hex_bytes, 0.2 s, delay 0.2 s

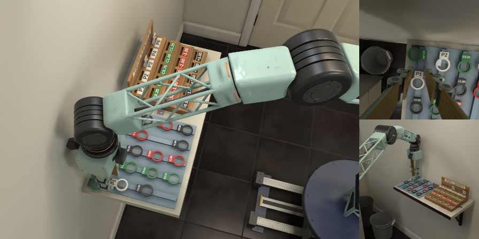R -139 1101 413, 1 100 0, 28 0 96, 34. Base. Camera 1146, 5 87 49, 100 -6 0

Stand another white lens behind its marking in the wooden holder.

80B80687B8017F0800CEC800800800
